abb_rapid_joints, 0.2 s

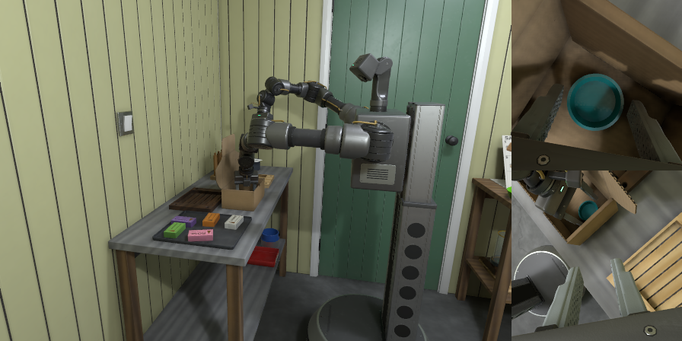R joints 120 36 -106 83 -69 37 -96, 598 -218 276, 7 44 -90, 90 -42 -14, 30. L joints 94 2 -111 73 -47 7 -82, 614 -51 28, 15 -37 -92, -92 -39 0, 68. Torso joints 660. Base. Camera 148 1344 522, 28 -93 -25, -96 -29 0
T_ROB_R: MoveAbsJ [119.6,35.5,-106.4,83.4,-68.9,37.1,-96.2], vmax, fine, tool0;
T_ROB_R: g_MoveTo 30.5;
T_ROB_L: MoveAbsJ [93.8,2.2,-111.3,72.8,-46.9,7.2,-82.1], vmax, fine, tool0;
T_ROB_L: g_MoveTo 67.9;
Set_torso [659.8];
Set_base [0.0,0.0,0.0];

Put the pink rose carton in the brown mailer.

T_ROB_R: MoveAbsJ [119.6,35.5,-106.3,83.5,-68.9,37.1,-96.1], vmax, fine, tool0;
T_ROB_L: MoveAbsJ [97.9,4.3,-109.1,76.7,-49.7,8.6,-80.0], vmax, fine, tool0;
Set_base [0.1,0.0,0.0];
